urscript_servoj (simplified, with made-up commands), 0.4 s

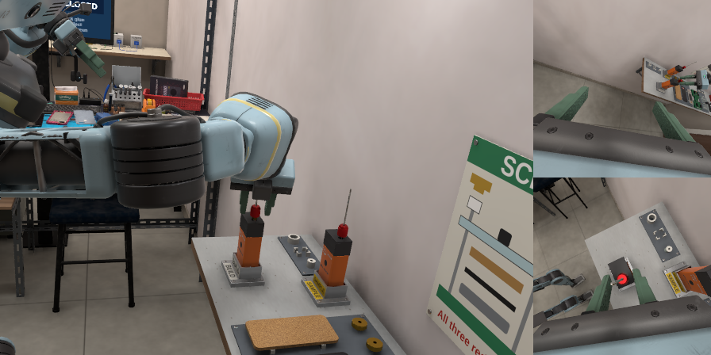R joints 141 47 -109 95 -65 59 -28, 586 -187 155, 17 44 -88, 93 -37 0, 36. L joints 34 73 50 137 104 -90 -137, 374 357 315, 66 -38 -65, -18 -92 35, 110. Torso joints 341. Base. Camera 170 -1001 552, 44 83 -34, 90 -43 12
right: servoj([2.4612, 0.8168, -1.9051, 1.6541, -1.1259, 1.0238, -0.4822])
right: rq_move(171)
left: servoj([0.6021, 1.2693, 0.8681, 2.3827, 1.8141, -1.5786, -2.3978])
left: rq_move(0)
set_torso([0.341])
set_base([0.000, 0.000, 0.0000])

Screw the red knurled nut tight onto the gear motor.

right: servoj([2.4336, 0.6551, -1.8609, 1.4352, -1.0735, 1.3411, -0.9657])
left: servoj([0.6005, 1.2664, 0.8676, 2.3840, 1.8124, -1.5790, -2.3987])
set_torso([0.342])
